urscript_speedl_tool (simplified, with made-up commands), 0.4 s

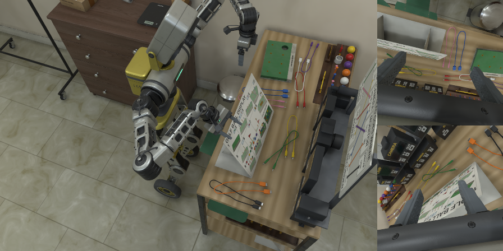R 102 1132 686, 67 74 -6, -60 49 -63, 60. L 175 1057 1038, 0 100 0, 37 0 93, 110. Base. Camera 2292, -6 84 53, 100 7 0

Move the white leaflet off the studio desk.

right: speedl(in_tool([-0.171, -0.113, 0.019, -0.35, 0.04, 1.22]), a=5)
right: rq_move(116)
left: speedl(in_tool([0.000, 0.000, 0.000, 0.00, 0.00, 0.00]), a=5)
left: rq_move(0)
set_base([0.000, 0.000, 0.000])
